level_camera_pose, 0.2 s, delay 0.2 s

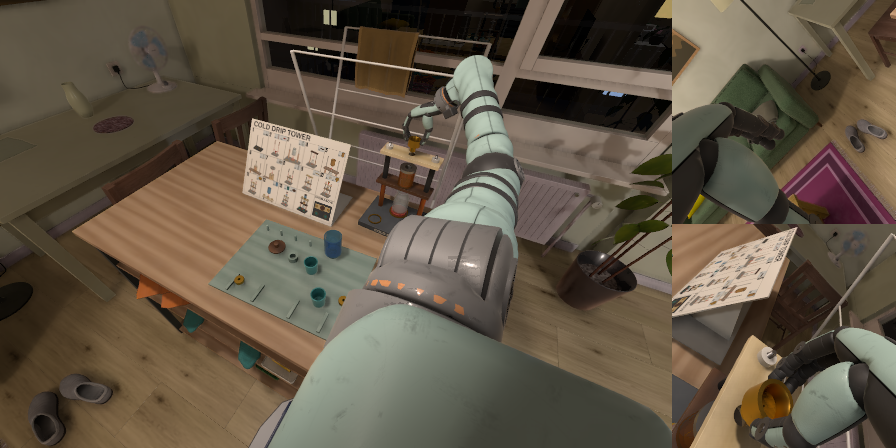R 224 389 710, 0 100 0, -74 0 67, 30, tips 12 17 105, 20 59 105, 5 60 105. L -562 170 -152, 0 100 0, 89 0 -46, 81, tips 13 10 103, 18 -89 104, 3 -90 105. Base. Head -63 46. Camera 698, 0 72 69, 100 0 0
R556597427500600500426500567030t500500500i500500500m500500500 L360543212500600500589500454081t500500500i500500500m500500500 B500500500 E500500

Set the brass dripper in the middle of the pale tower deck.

R556599428500600499426501567015t501509499i499495499m500496499 L359543212500600500589500455081 E501500
